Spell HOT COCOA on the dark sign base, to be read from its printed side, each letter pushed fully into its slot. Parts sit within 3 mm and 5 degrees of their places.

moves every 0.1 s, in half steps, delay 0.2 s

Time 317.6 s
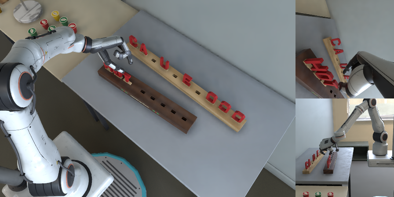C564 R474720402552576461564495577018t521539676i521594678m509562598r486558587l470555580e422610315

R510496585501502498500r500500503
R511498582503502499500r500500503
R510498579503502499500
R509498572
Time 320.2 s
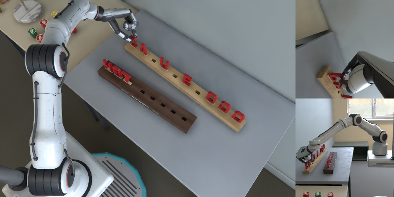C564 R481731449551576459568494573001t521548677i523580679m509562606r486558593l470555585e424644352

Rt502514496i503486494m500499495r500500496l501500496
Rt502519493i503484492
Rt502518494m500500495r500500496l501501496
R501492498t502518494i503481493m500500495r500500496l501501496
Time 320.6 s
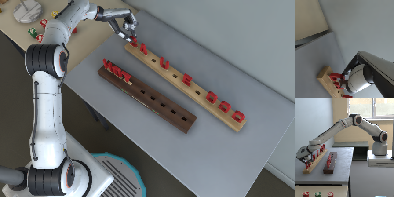C564 R481731449551576459568494573000t521549677i523577679m509561603r486558591l470555583e424644352

R501484498t502517495r500501496
R500472496m500500496r500501496l500501497
R500466496m500500496r499501496l500501497
R499468497t503517495m500500496r499501496l500501497
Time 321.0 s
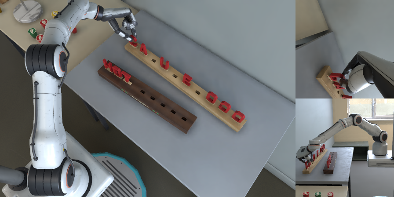C564 R481730449551576459568494573000t521551676i524578678m509561597r486558586l471556578e424643352

R501476498m500501496r499501497l500501497
hold
Rm500502498r500502498l500501498
hold
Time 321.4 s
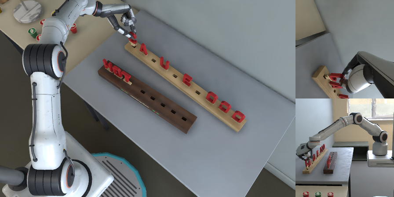C564 R480724449551576459568494573000t521550676i524577678m509562592r486559581l470558574e424641351

hold
R494490483
R490484464
R494484448
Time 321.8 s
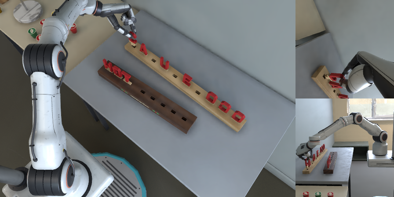C564 R481723449551576459568494573000t521550676i524577678m509564590r486560580l469559572e424641351

R501488436
R509490426
R514490420
R520492414498500499500
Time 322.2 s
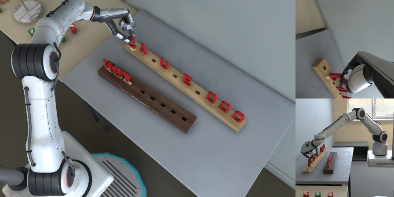C564 R480721437551576459568494573000t521550676i524577678m509564590r486560580l469559572e424631343

R526492409
R531490403
R533490399
R531492396t504518494m500500499r499501499
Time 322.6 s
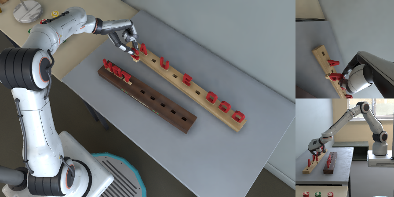C564 R484720418552575460567493574000t521550676i524577678m509564590r486560580l469559572e425619330

R529494397498500499500
R524496398
R517498399
R506504417498502499500
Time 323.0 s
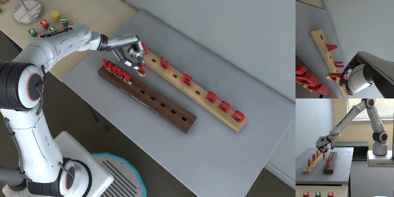C564 R491719396552575460566493574000t522550676i524577679m509564589r485561579l469559572e426610313

R497510441
R496510466
R498506484
hold
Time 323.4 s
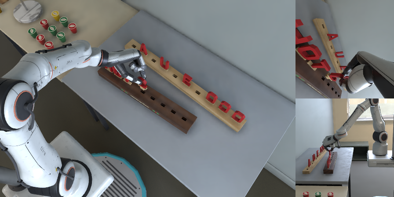C564 R492720380552575460567493574000t522550676i524577679m509564589r485561579l469559572e426605301

R499500497
hold
hold
hold
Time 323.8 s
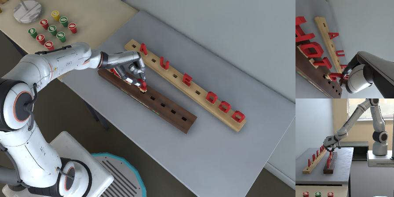C564 R491721379552575459567493574000t522550676i524577679m509564589r485561579l469559572e425605300

R503502497500496500500
R503506497499494502500
R503508497499496502500
R501510498500498500500
R501512498
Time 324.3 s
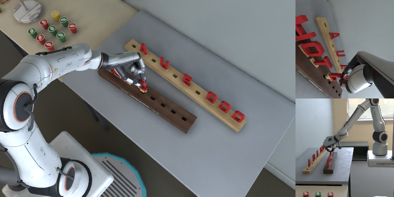C564 R492722379553575460565494575000t522550676i524577679m509564589r485561579l469559572e426605300

R501512498
R501508498
R501506498
hold
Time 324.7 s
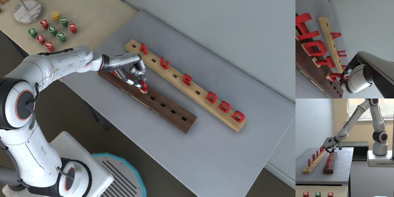C564 R492724379553575460565494576000t522550676i524577679m509564589r485561579l469559572e426605302

hold
hold
R499504497
R499510497
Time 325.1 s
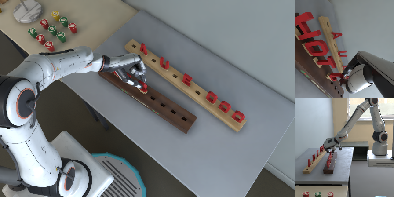C564 R492725379553575460565494576000t522550676i524577679m509564589r485561579l469559572e426606302

R501514498
R501516498
R501512496
R501506498
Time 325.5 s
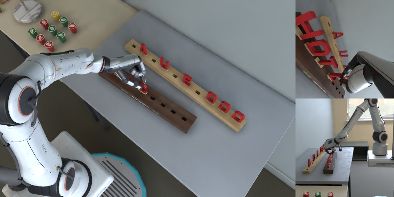C564 R492728379553575460565494576000t522550676i524577679m509564589r485561579l469559572e426606305

hold
Rt505517495
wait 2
Rt503509498i501491497
R500502496t500501500i500501500
R500500496t500499500
Rt500499500i500501500
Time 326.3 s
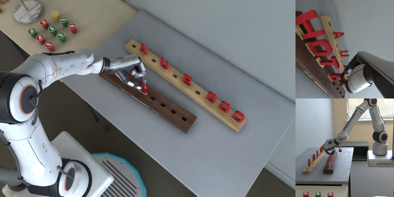C564 R492729379553575460565494576000t521550676i523578679m509564589r485561579l469559572e426606305

R501496498t500498500i500501500
R503492499t500498500i500502500
R503474499t500491500i498513500m500498504r500498505l501498505
R508458497t500489500i498514499m500496506l500498504
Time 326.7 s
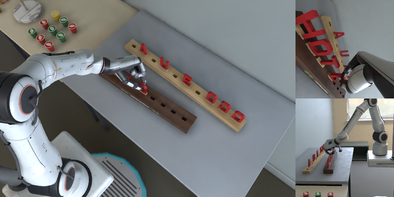C564 R492729379553575460565494576003t521548677i523580679m509564589r485561579l469559572e426606305

R536460490t500493500m500501508r500498510l501498508
R568474485t500499500m500500505l501499505
R590484483502502501500m500500503r500500505l501500503
R596490484502502501500m500500503r500500503l500500502
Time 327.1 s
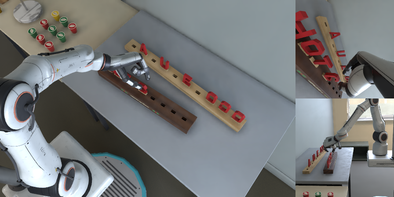C564 R495722378553575460565494576018t521538677i522593678m509561596r486558586l469557577e426605300

R602494481m500500503r500500503l500500502
R602496481503502499500m500500503l500500502
R600496481m500500503r500499502l501500502
R600498481m500500503
